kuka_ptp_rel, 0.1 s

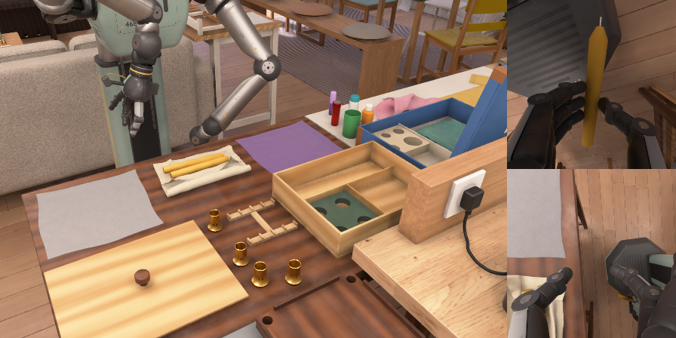R joints 123 17 -124 132 -72 16 18, 368 -181 905, -2 -35 -94, -100 6 0, 52, tips 0 -36 145, 23 102 129, 0 34 146, -23 102 129. L joints 39 26 -124 92 -28 -47 28, 169 131 448, 1 0 -100, 41 91 0, 15, tips 0 17 145, 23 -15 147, 0 -16 146, -23 -16 146. Torso joints 676. Base. Camera 1503 -515 1505, -70 46 -55, 55 83 0

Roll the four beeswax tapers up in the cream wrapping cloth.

R: GRIP(35.8)
L: PTP_REL {A1 0.90, A2 0.95, A3 -0.58, A4 1.57, A5 0.61, A6 -0.14, A7 -0.94}
L: GRIP(0.6)
